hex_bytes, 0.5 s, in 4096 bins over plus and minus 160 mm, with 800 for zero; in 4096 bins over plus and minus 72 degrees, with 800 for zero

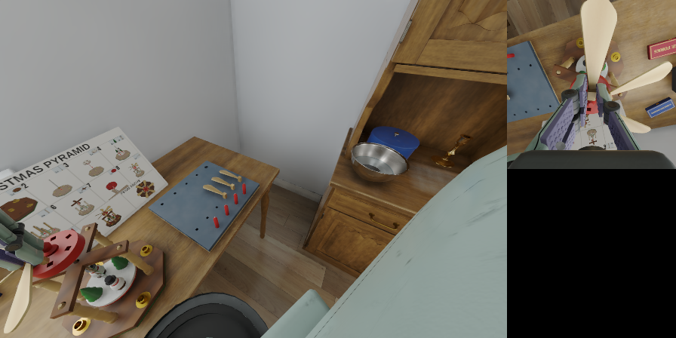R -368 280 103, 4 100 -1, -74 3 -68, 12. Base. Head -35 43. Camera 597, 0 68 73, 100 0 0

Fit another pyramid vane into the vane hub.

80681B8618097F5801EDB800800800800800
